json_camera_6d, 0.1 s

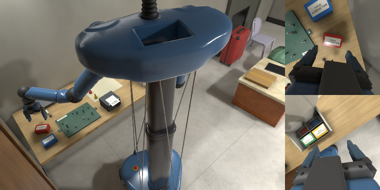R 177 -278 1664, -3 52 85, 95 -25 19, 94. L -701 157 1393, 6 79 61, -99 11 -5, 94. Base. Camera 2049, -4 -71 -70
{"right": {"position": [0.177, -0.278, 1.664], "rotation": [-0.312, -0.817, 0.484, 0.949, -0.251, 0.189], "gripper": 0.094}, "left": {"position": [-0.701, 0.157, 1.393], "rotation": [0.106, 0.602, -0.791, -0.993, 0.110, -0.050], "gripper": 0.094}, "base": [0.000, 0.000, 0.000]}

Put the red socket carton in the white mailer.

{"right": {"position": [0.177, -0.278, 1.664], "rotation": [-0.313, -0.817, 0.484, 0.949, -0.252, 0.189], "gripper": 0.094}, "left": {"position": [-0.701, 0.159, 1.394], "rotation": [0.104, 0.602, -0.791, -0.993, 0.108, -0.049], "gripper": 0.094}, "base": [0.000, 0.000, 0.000]}
